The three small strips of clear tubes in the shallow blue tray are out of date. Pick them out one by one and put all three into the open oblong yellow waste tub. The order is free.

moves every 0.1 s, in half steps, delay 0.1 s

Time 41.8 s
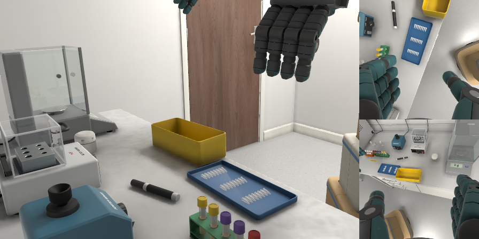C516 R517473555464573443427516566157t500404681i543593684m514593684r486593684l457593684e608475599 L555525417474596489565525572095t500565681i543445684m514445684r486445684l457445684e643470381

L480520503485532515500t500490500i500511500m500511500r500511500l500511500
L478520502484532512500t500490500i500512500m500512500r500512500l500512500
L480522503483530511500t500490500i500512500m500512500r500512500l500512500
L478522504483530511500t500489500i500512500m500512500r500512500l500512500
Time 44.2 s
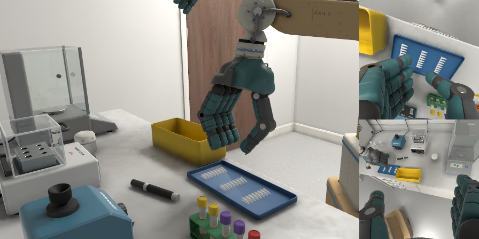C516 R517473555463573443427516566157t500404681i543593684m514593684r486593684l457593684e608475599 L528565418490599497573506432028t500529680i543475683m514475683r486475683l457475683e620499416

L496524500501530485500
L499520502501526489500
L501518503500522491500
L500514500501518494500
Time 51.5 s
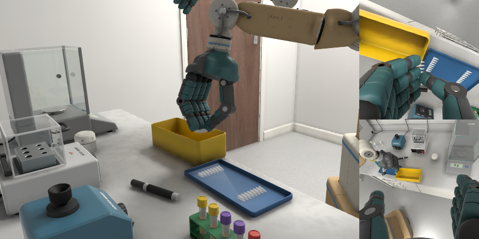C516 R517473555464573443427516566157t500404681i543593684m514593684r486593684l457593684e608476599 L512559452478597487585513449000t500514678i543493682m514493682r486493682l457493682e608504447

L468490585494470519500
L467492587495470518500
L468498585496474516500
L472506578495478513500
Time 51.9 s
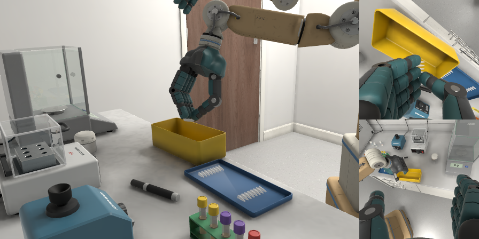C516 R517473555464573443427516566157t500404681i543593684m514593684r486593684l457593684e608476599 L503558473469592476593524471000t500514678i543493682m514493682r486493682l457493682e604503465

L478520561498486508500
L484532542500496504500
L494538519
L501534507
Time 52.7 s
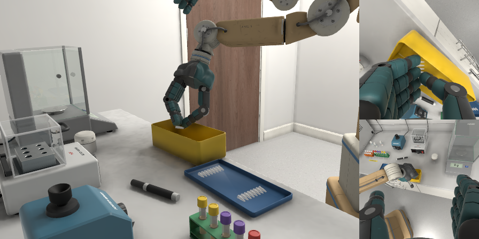C516 R518473556464573443427516566157t500404681i543593684m514593684r486593684l457593684e608476599 L499569483467591473593527476000t500513678i543493682m514493682r486493682l457493682e600497475

Lt500509502i500488501m500488501r500488501l500488501
hold
Lt500508502
hold
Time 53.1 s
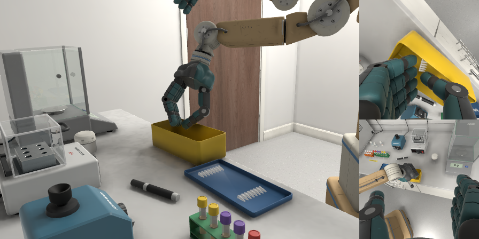C516 R517473556464573442427516566157t500404681i543593684m514593684r486593684l457593684e608476599 L499569483467591473593527476011t500519679i543482683m514482683r486482683l457482683e600498475

hold
hold
hold
L504484497
L505470496
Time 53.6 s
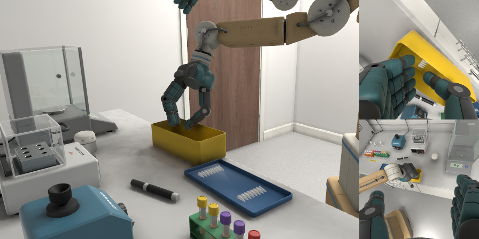C516 R517473556464573442427516566157t500404681i543593684m514593684r486593684l457593684e608476599 L499569483467591473593527476016t500522680i543481683m514481683r486481683l457481683e600498475

L509454487
L520446472t500504500i500497500m500497500r500497500l500497500
L530454444500506496500t500507500i500493500m500493500r500493500l500493500
L542472418502514492500
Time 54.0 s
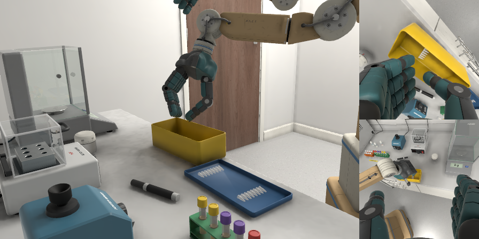C516 R518473556464573442427516566157t500404681i543593684m514593684r486593684l457593684e608476599 L503558474468591475593526473023t500526680i543477683m514477683r486477683l457477683e604502469

L549488401502520488500
L549496397504526484500
L548502399505530482500
L547506400506532481500
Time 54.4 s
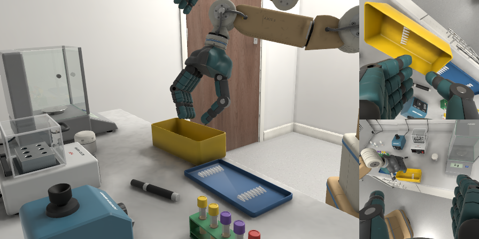C516 R518473555464573442427516566157t500404681i543593684m514593684r486593684l457593684e608476599 L512558456472595483589518458029t500529680i543474683m514474683r486474683l457474683e611507448

L548510403504532480500
L548510403503530481500
L547514405505530482500
L547516405506532481500
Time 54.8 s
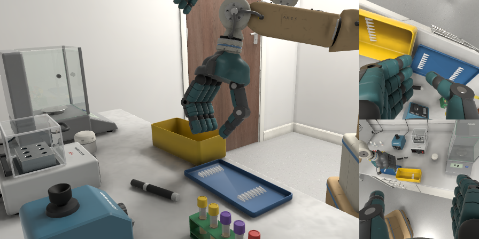C516 R517473555464573442427516566157t500404681i543593684m514593684r486593684l457593684e608476599 L522561435483598492578508439029t500529680i543474683m514474683r486474683l457474683e615504428

L546522407506532481500
L544526410505530482500
L541532420503524486500
L534532432502520488500
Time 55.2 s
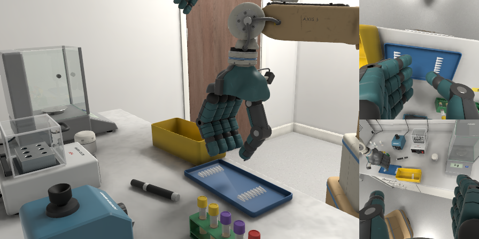C516 R517473555464573443427516566157t500404681i543593684m514593684r486593684l457593684e608476599 L532569414496600499562502422029t500529680i543474683m514474683r486474683l457474683e618498416

L529530447502516492500
L521526461501512494500
L516520475
L510510485498502499500
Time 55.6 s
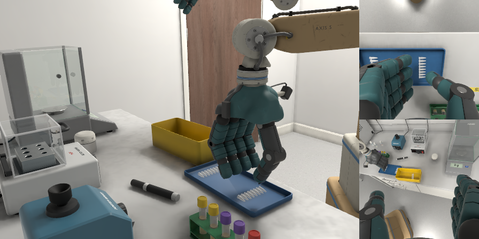C516 R517473555464573443427516566157t500404681i543593684m514593684r486593684l457593684e608476600 L535575406500600501556500417029t500529680i543474683m514474683r486474683l457474683e618496414

L508502493
hold
hold
hold
L503506504
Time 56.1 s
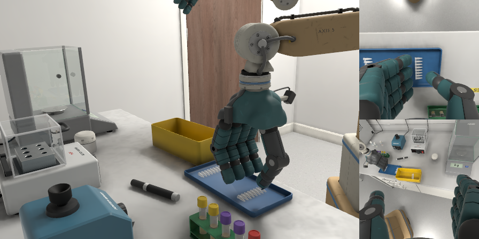C516 R517473555464573443427516566157t500404681i543593684m514593684r486593684l457593684e608476600 L536576405500600500556500417029t500529680i543474683m514474683r486474683l457474683e618496414

L502518505
L502526505
L501526503
L504520502
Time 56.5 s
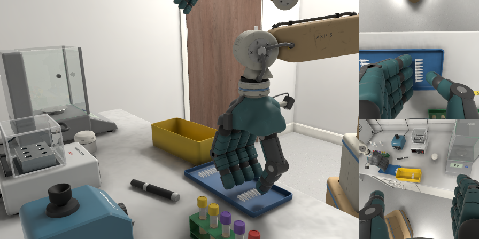C516 R517473555464573443427516566157t500404681i543593684m514593684r486593684l457593684e608476599 L536581406501600500556500417029t500529680i543474683m514474683r486474683l457474683e616497417

L504510502t500497500i500502500m500502500r500502500l500502500
L504502500t500495500i500504500m500504500r500504500l500504500
L508498498i500504500m500504500r500504500l500504500
L510498494t500496500i500504500m500504500r500504500l500504500
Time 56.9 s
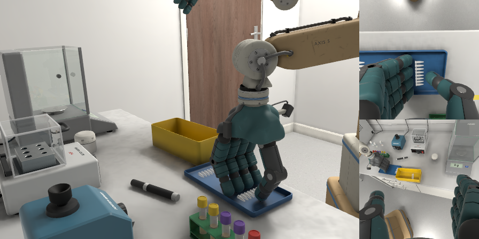C516 R518473555464573443427516566157t500404681i543593684m514593684r486593684l457593684e608476599 L536583405500600500556499417025t500527680i543476683m514476683r486476683l457476683e616497417

L512498491t500495500i500504500m500504500r500504500l500504500
L514498487t500496500i500504500m500504500r500504500l500504500
L515498485t500496500i500504500m500504500r500504500l500504500
L515498485t500497501i500504500m500504500r500504500l500504500
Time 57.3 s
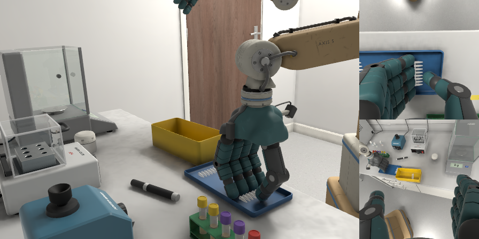C516 R517473555464573443427516566157t500404681i543593684m514593684r486593684l457593684e608475599 L537583403500600500556500417013t500520679i543481683m514481683r486481683l457481683e618497415

L514498487t500497501i500504500m500504500r500504500l500504500
L514498487t500497501i500504500m500504500r500504500l500504500
L513498489t500497501i500504500m500504500r500504500l500504500
L512498491t500497501i500504500m500504500r500504500l500504500
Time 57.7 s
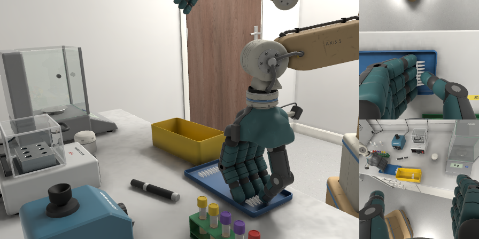C516 R517473555464573443427516566157t500404681i543593684m514593684r486593684l457593684e608475599 L539583400500600500556500417004t500515679i543485683m514485683r486485683l457485683e619497413

L510498494t500497501i500504500m500504500r500504500l500504500
L509498496t500502500i500505500m500499500r500499500l500505500
L508500498t500502500i500505500l500505500
L506500497t500496498i500501499m500501499r500501499l500501499
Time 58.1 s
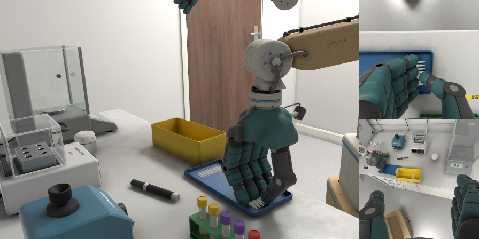C516 R517473555464573443427516566157t500404681i543593684m514593684r486593684l457593684e608475599 L540583399500600500556500417001t500515680i543488684m514488684r486488684l457488684e620497413

Lt500490497i500504499m500503499r500503499l500504499
L507500499t500485494i500506498m500506498r500506498l500506498
L507498499t500484493i500507497l500507497
L506496501m500506498r500506498
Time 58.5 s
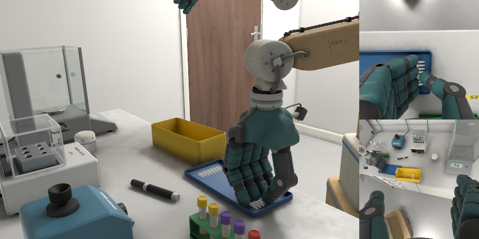C516 R517473555464573443427516566157t500404681i543593684m514593684r486593684l457593684e608475599 L540583398500600500556500417000t500513680i543489683m514489683r486489683l457489683e620497412

L506496501i500504498l500504498
L505488503
L505476503
L504464502
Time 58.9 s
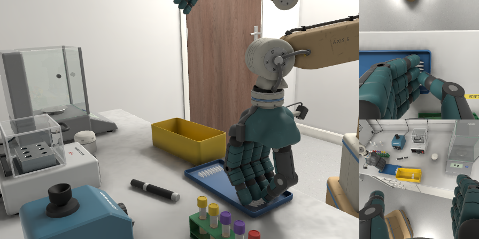C516 R517474555464573443427516566157t500404681i543593684m514593684r486593684l457593684e608475599 L540582398500600500556500417000t500510679i543491682m514491682r486491682l457491682e621497411

L504456500
L504456502
L504464502
L504480500
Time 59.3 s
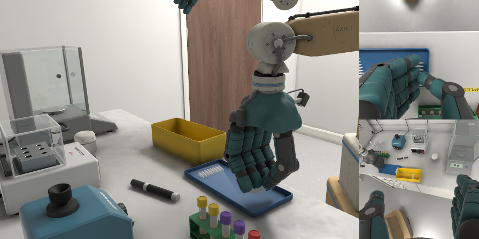C516 R518473555464573443427516566157t500404681i543593684m514593684r486593684l457593684e608475600 L541574399500600500556500417000t500510678i543491683m514491683r486491683l457491683e623495408

L503490499
hold
hold
L497486514
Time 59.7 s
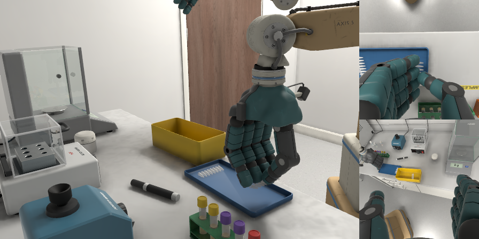C516 R517473555464573443427516566157t500404681i543593684m514593684r486593684l457593684e608475600 L541572398500600500556500417000t500510678i543491683m514491683r486491683l457491683e623494407

L492476527501496503500
L482466545499490506500
L476462562497482510500
L466462579495476513500
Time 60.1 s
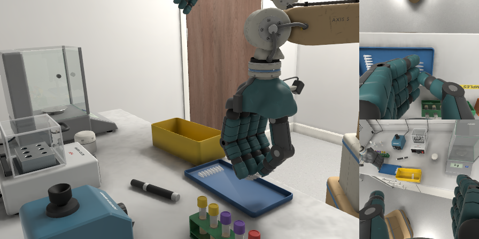C516 R517473555464573443427516566157t500404681i543593684m514593684r486593684l457593684e608475600 L537568405497600499560501420000t500510678i543491683m514491683r486491683l457491683e623496409

L461464593496472516500
L457468600495468518500
L457474600495468518500
L460480599495468518500
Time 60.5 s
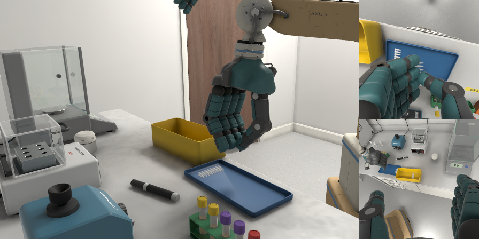C516 R517473555464573443427516566157t500404681i543593684m514593684r486593684l457593684e608475599 L527561427485599492578507437000t500510678i543491683m514491683r486491683l457491683e619502421

L458480598494466519500
L457484600494466519500
L457486602494468519500
L458488602495470518500
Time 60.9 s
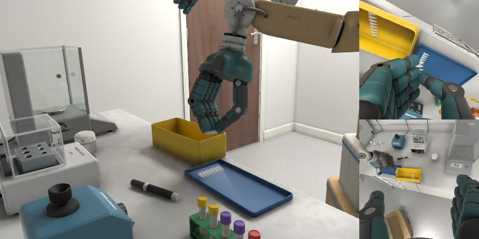C516 R517473555464573443427516566157t500404681i543593684m514593684r486593684l457593684e608476599 L518558446475596484588515456000t500510678i543491683m514491683r486491683l457491683e614508442

L458490602495470518500
L459498596496474516500
L462504587496480512500
L469516570498490508500
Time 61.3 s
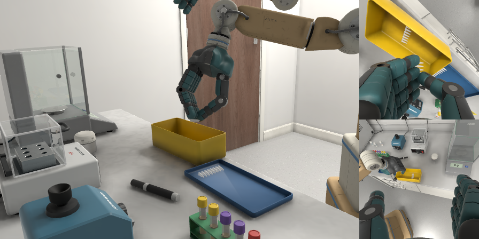C516 R517473556464573443427516566157t500404681i543593684m514593684r486593684l457593684e608476599 L507558469469591474594525476000t500510678i543491683m514491683r486491683l457491683e608506463

L479528552
L491538529
L497536514
L502530501
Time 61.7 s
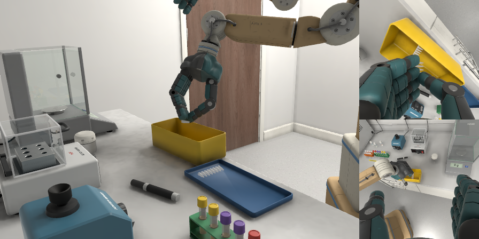C516 R517473556463573443427516566157t500404681i543593684m514593684r486593684l457593684e608476599 L504565477468591473594526477000t500510678i543491683m514491683r486491683l457491683e605503470

L503520499t500489495
L504510497t500495497i500501499m500501499r500501499l500501499
Lt500505500i500495500m500495500r500495500l500495500
L504496500t500512502i500491501m500491501r500491501l500491501
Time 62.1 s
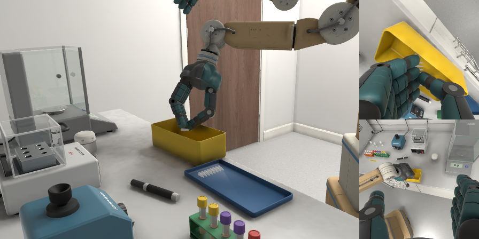C516 R517473556464573443427516566157t500404681i543593684m514593684r486593684l457593684e608476599 L503569477467591473594527477000t500510678i543490682m514490682r486490682l457490682e605503470

Lt500514502i500491501m500491501r500490501l500491501
Lt500511502r500494501
Lt500506501
L503496499
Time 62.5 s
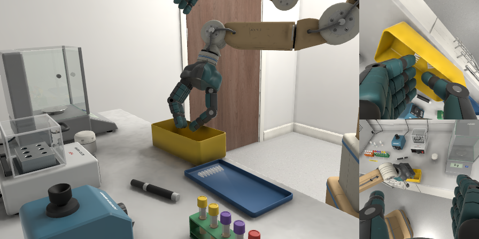C516 R517473556464573442427516566157t500404681i543593684m514593684r486593684l457593684e608476599 L504569477467591474593527477014t500521680i543481683m514481683r486481683l457481683e605503470

hold
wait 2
L504484500
L505468498
L506450494
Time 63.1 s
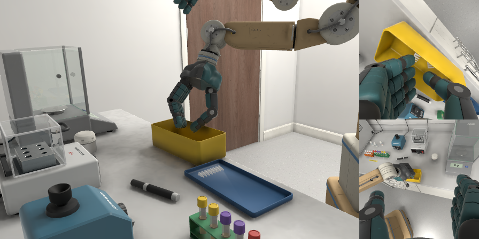C516 R517473555464573442427516566157t500404681i543593684m514593684r486593684l457593684e608476599 L504566477467591474593527477016t500522680i543481683m514481683r486481683l457481683e605504470

L509438484501502498500t500503500i500497500m500497500r500497500l500497500
L518442458502514492500t500507500i500493500m500493500r500493500l500493500
L525458432503526486500
L529482420505532482500
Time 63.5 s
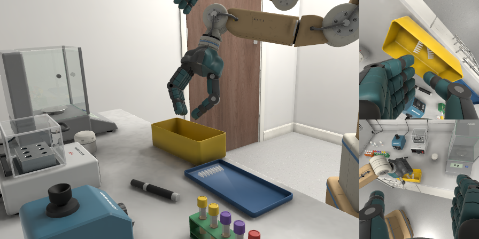C516 R517473556464573442427516566157t500404681i543593684m514593684r486593684l457593684e608476599 L506556471469592477592524470023t500525680i543477684m514477684r486477684l457477684e607505460

L529498420506532481500
L528508422504532480500
L526510427505532482500
L525514432505532482500
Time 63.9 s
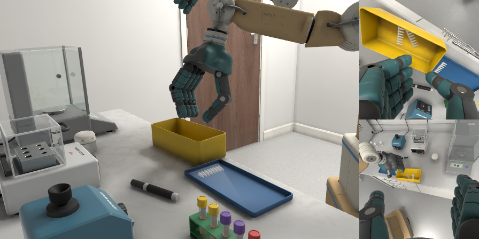C516 R517473555464573443427516566157t500404681i543593684m514593684r486593684l457593684e608476599 L511557454477597487585513449029t500529680i543474684m514474684r486474684l457474684e608504443

L527516433505534482500t500503500i500497500m500497500r500497500l500497500
L526522435505532482500t500509500i500492500m500492500r500492500l500492500
L525528436505530482500t500514500i500487500m500487500r500487500l500487500
L521532443504530484500t500518500i500483500m500483500r500483500l500483500
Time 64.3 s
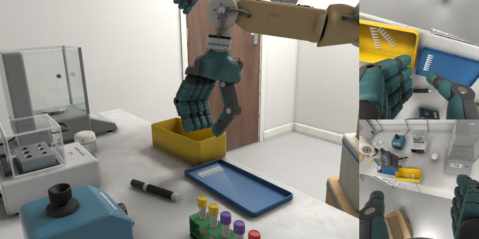C516 R517473555464573443427516566157t500404681i543593684m514593684r486593684l457593684e608476599 L517563438490599497569505428042t500535680i543467684m514467684r486467684l457467684e607499432

L519536451503526486500t500520500i500482500m500482500r500482500l500482500
L515536463501520489500t500518500i500484500m500484500r500484500l500484500
L512530473502516492500
L510522481500510496500
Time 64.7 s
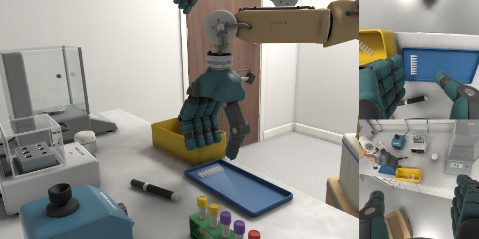C516 R517473555464573443427516566157t500404681i543593684m514593684r486593684l457593684e608476599 L520571429499600500556501417080t500553680i543448684m514448684r486448684l457448684e604496430

L509514487
L506506497500502500500
hold
hold
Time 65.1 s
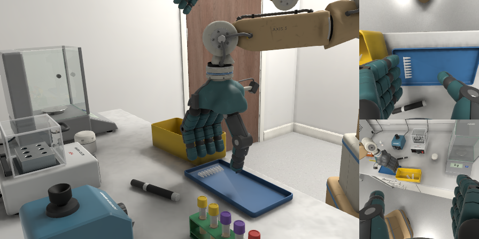C516 R517473555464573443427516566157t500404681i543593684m514593684r486593684l457593684e608476599 L521574427500600501554501416085t500557680i543446684m514446684r486446684l457446684e604495430

hold
hold
L505498498
L506504497499498502500
L506514497
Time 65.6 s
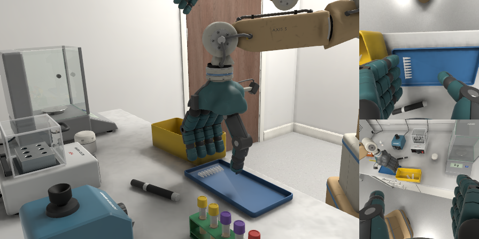C516 R517473555464573443427516566157t500404681i543593684m514593684r486593684l457593684e608476599 L521576427499600500555501417085t500557680i543446684m514446684r486446684l457446684e604495430

L505522498498498499500
L504522500498498499500
L504518502
L506516501
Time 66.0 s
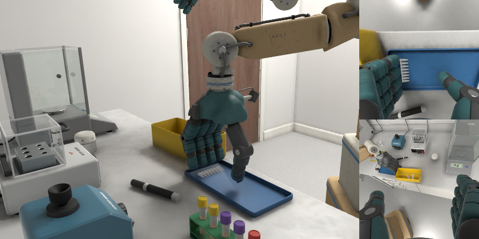C516 R517473555464573443427516566157t500404681i543593684m514593684r486593684l457593684e608476599 L521581426500600500556500417085t500557680i543446684m514446684r486446684l457446684e603495432

L506512501
L504506502
L504500502t500497500i500503500l500503500
L506498501t500495500i500505500l500505500
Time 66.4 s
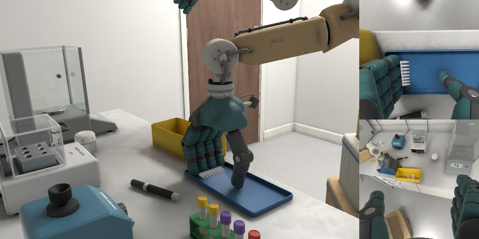C516 R517473555464573443427516566157t500404681i543593684m514593684r486593684l457593684e608476599 L521583426500600500556500417084t500556680i543446684m514446684r486446684l457446684e602495434

L507496499
L508496498t500495500
Lt500495500i500505500m500499500r500499500l500505500
L507496499t500495500
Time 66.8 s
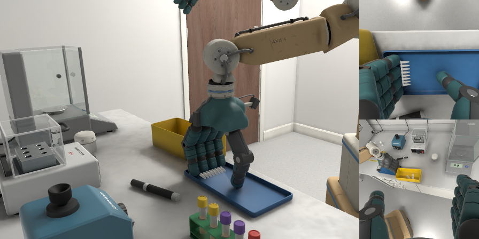C516 R517473555464573443427516566157t500404681i543593684m514593684r486593684l457593684e608476599 L522583426500600500556500417079t500552680i543448684m514448684r486448684l457448684e602495433

L507496499t500495500
Lt500495500i500505500l500505500
L507496499t500495500
Lt500495500
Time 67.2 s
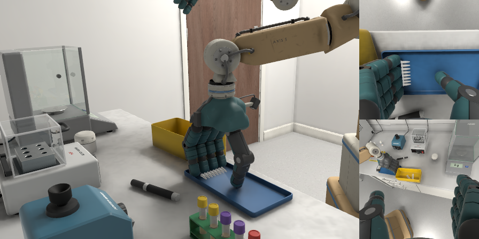C516 R517473555464573443427516566157t500404681i543593684m514593684r486593684l457593684e608476599 L522583425500600499556499417074t500549680i543449684m514449684r486449684l457449684e603495433

L507496499t500495500i500500499l500500499
Lt500495500
L507496499t500495500
Lt500495500
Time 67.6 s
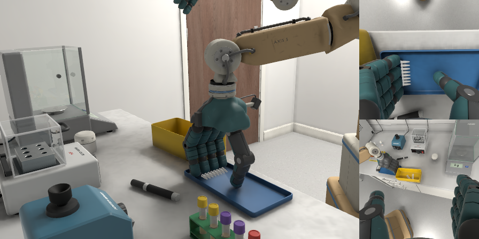C516 R517473555464573443427516566157t500404681i543593684m514593684r486593684l457593684e608476599 L522583425500600499556499417072t500545680i543448683m514448683r486448683l457448683e603495432

L507498499t500495500l500501500
Lt500495500i500501500l500501500
L507498499t500495500
Lt500495500
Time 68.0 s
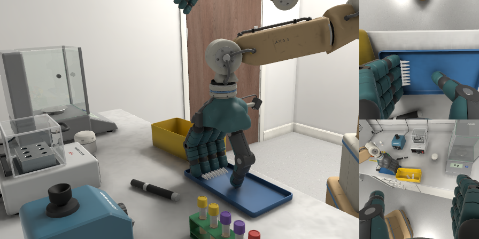C516 R517473555464573443427516566157t500404681i543593684m514593684r486593684l457593684e608476599 L523583424500600499556499417068t500541680i543448683m514447683r486447683l457448683e604495432

L507498499t500495500i500501500l500501500
Lt500495500
L507498499t500495500i500501500l500501500
Lt500495500
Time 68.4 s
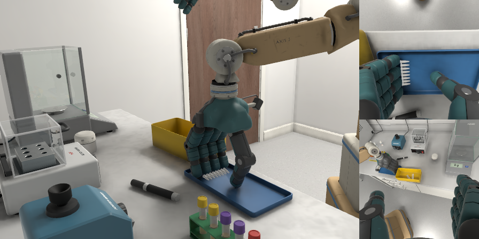C516 R517473555464573443427516566157t500404681i543593684m514593684r486593684l457593684e608476599 L523583423500600499556499417065t500538680i543447684m514447684r486447684l457447684e604496431

L507498499t500495500i500501500l500501500
Lt500495500
L507498499t500495500i500501500l500501500
Lt500495500
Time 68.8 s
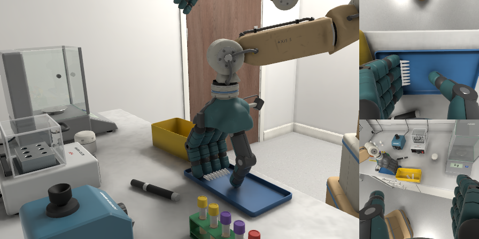C516 R517473555464573443427516566157t500404681i543593684m514593684r486593684l457593684e608476599 L524583423500600499556499417061t500534680i543447684m514447684r486447684l457447684e604496431

L507498499t500495500i500501500l500501500
L507498499t500495500
L507498499t500495500
Lt500495500i500501500l500501500
